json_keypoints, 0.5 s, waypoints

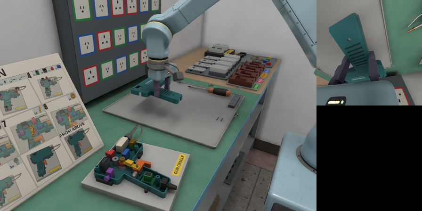R 570 98 104, 0 0 -100, 9 100 0, 45. Base. Camera 200 674 414, 48 -75 -46, -84 -55 1
{"arm": {"points": [570.7, 97.9, 223.6, 567.5, 65.4, 103.6, 573.5, 130.4, 103.6]}, "base": [0.0, 0.0, 0.000]}

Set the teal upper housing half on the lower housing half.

{"arm": {"points": [487.9, 285.7, 224.2, 487.7, 257.8, 104.2, 487.5, 313.5, 104.2]}}
